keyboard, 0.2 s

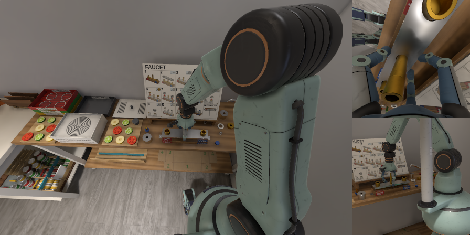R 47 629 344, 0 100 -2, 3 2 100, 57, tips 0 -55 146, 19 14 146, -27 14 145. Base. Camera 689, 0 82 57, 100 0 0

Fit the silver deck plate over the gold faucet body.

> x14 thumb 0 -12 1 index 4 10 3 middle 0 2 1
